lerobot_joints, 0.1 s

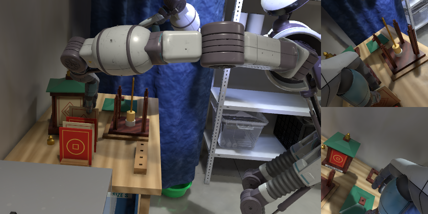R joints 106 23 -54 107 54 -100 48, 731 44 1130, 0 0 -100, 95 32 -1, 55, tips 21 20 153, 30 96 155, 6 96 155. L joints -38 118 52 71 143 -66 -79, 769 508 969, 0 0 -100, -32 95 0, 0, tips 22 -47 153, 29 -65 155, 6 -66 154. Torso joints 405. Base. Camera 232 1475 1410, 25 -90 -35, -95 -30 10
{"right_j1.pos": 105.9, "right_j2.pos": 23.2, "right_j3.pos": -54.0, "right_j4.pos": 107.4, "right_j5.pos": 54.0, "right_j6.pos": -100.4, "right_j7.pos": 48.0, "right_grip.pos": 46, "right_thumb_x.pos": 21.3, "right_thumb_y.pos": 20.4, "right_thumb_z.pos": 153.4, "right_index_x.pos": 30.3, "right_index_y.pos": 95.7, "right_index_z.pos": 155.1, "right_middle_x.pos": 5.6, "right_middle_y.pos": 95.5, "right_middle_z.pos": 154.6, "left_j1.pos": -37.7, "left_j2.pos": 117.9, "left_j3.pos": 52.2, "left_j4.pos": 71.5, "left_j5.pos": 143.2, "left_j6.pos": -65.8, "left_j7.pos": -79.4, "left_grip.pos": 0, "left_thumb_x.pos": 21.5, "left_thumb_y.pos": -46.8, "left_thumb_z.pos": 152.8, "left_index_x.pos": 29.3, "left_index_y.pos": -65.3, "left_index_z.pos": 154.8, "left_middle_x.pos": 5.7, "left_middle_y.pos": -66.5, "left_middle_z.pos": 154.0, "t1.pos": 404.9, "forward.pos": 0.0, "left.pos": 0.0, "turn_left.pos": 0.0}

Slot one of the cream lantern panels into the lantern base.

{"right_j1.pos": 105.9, "right_j2.pos": 23.2, "right_j3.pos": -54.0, "right_j4.pos": 107.4, "right_j5.pos": 54.0, "right_j6.pos": -100.4, "right_j7.pos": 48.0, "right_grip.pos": 46, "right_thumb_x.pos": 21.5, "right_thumb_y.pos": 20.6, "right_thumb_z.pos": 153.4, "right_index_x.pos": 30.3, "right_index_y.pos": 95.7, "right_index_z.pos": 155.0, "right_middle_x.pos": 5.7, "right_middle_y.pos": 95.6, "right_middle_z.pos": 154.6, "left_j1.pos": -33.8, "left_j2.pos": 118.1, "left_j3.pos": 52.5, "left_j4.pos": 71.2, "left_j5.pos": 142.4, "left_j6.pos": -69.3, "left_j7.pos": -76.7, "left_grip.pos": 0, "left_thumb_x.pos": 22.6, "left_thumb_y.pos": -57.2, "left_thumb_z.pos": 149.4, "left_index_x.pos": 29.0, "left_index_y.pos": -57.4, "left_index_z.pos": 151.8, "left_middle_x.pos": 5.9, "left_middle_y.pos": -64.3, "left_middle_z.pos": 152.8, "t1.pos": 405.0, "forward.pos": 0.0, "left.pos": 0.0, "turn_left.pos": 0.0}
